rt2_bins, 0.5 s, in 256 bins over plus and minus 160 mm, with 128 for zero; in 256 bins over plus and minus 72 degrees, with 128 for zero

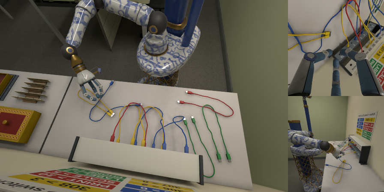R 541 -72 936, 31 70 -65, 29 58 76, 24, tips 0 -19 147, 17 10 147, -17 10 147. Base. Camera 629 330 1566, -32 -28 -90, -56 83 -5

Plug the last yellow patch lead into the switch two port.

0 121 103 93 136 181 98 213 128 128 128 128 128 128 128 128 128 128 128 128
